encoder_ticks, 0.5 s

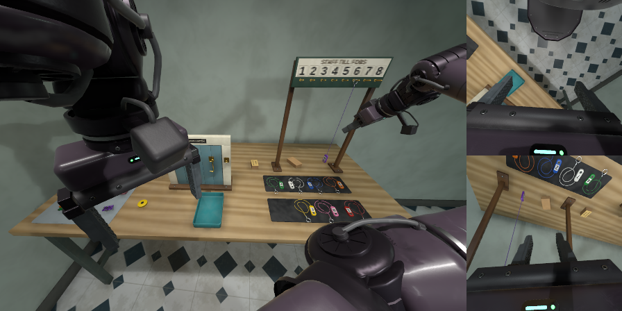R joints 52 139 -55 84 -57 32 81, 226 -765 361, 53 -31 -79, 34 93 -14, 40. L joints 170 3 -111 99 -46 76 -156, 295 -77 415, 0 0 -100, 0 100 0, 110. Torso joints 598. Base. Head -42 34. Camera 118 -63 607, 62 -55 -56, -67 -74 0
2639,3624,1424,3001,1397,2407,2970,40,3981,2082,786,3178,1523,2907,268,110,598,0,0,2048,1571,2435

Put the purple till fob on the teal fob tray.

2823,3590,1476,2962,1480,2253,3053,40,3981,2082,786,3178,1523,2906,269,110,598,0,0,2048,1571,2435
